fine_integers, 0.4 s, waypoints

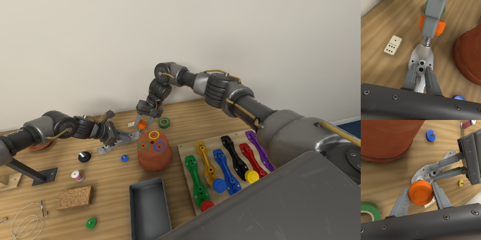R 622 -72 42, -6 57 -82, 13 82 56, 47. L 615 11 8, 6 -64 -77, -100 -10 0, 19. Base. Camera 120 -34 624, 59 -29 -76, -44 -90 0
62189,-7194,4229,-1648,-29031,-9092,4676,61459,1088,758,19164,-17399,6932,1930,0,0,0

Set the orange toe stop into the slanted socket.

62126,-7131,4112,-6441,-27444,-8463,3569,61397,973,748,19129,-17407,6913,869,-2,0,4
